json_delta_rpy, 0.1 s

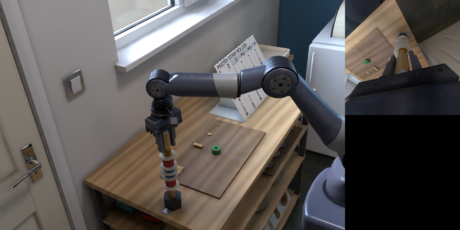R 582 280 267, 0 -1 -100, 27 96 -1, 37. Base. Camera -26 1044 984, 51 -68 -53, -83 -55 -9

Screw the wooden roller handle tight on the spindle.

{"arm": {"position": {"x": 0.4, "y": 0.6, "z": -0.2}, "rotation": {"roll": 0.2, "pitch": -0.2, "yaw": -0.4}, "grip": 0.00}}
